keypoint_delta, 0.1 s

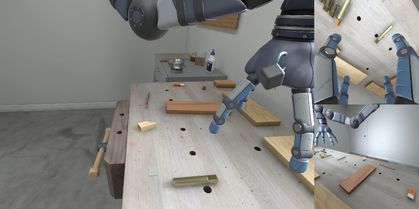R 193 175 250, 0 100 0, -4 0 100, 150, tips 0 -86 147, 85 0 147, 0 85 147, -85 0 147. Base. Camera 366, 1 47 88, 100 -2 0

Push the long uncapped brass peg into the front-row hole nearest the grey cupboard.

R498501501470501513532501489t500509500i492500500m500492500r508500500 B500500500
